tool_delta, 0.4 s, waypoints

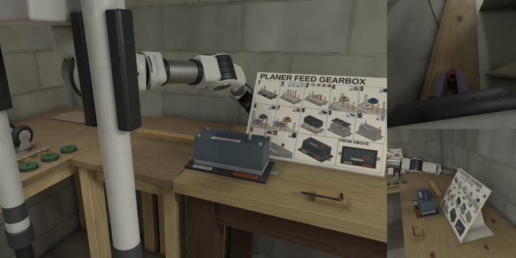R 341 377 1145, 72 68 -12, -17 0 -99, 21. Base. Camera 399, 0 31 95, 100 1 0

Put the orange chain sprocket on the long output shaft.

R503498457500500500479 B500500500
